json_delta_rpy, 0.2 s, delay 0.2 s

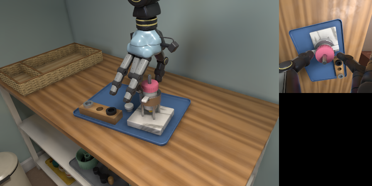R 687 -100 167, 1 0 -100, 3 100 0, 67, tips 0 -47 176, 30 125 157, 0 44 178, -30 125 157. Base. Camera 286 356 504, 60 -61 -53, -74 -67 -6

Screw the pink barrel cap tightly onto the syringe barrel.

{"arm": {"position": {"x": 0.1, "y": -0.1, "z": -0.1}, "rotation": {"roll": -0.1, "pitch": 0.0, "yaw": 16.7}, "grip": 0.42, "thumb": {"thumb_x": 0.0, "thumb_y": 2.5, "thumb_z": 0.4}, "middle": {"middle_x": 0.0, "middle_y": -2.3, "middle_z": 0.0}}}
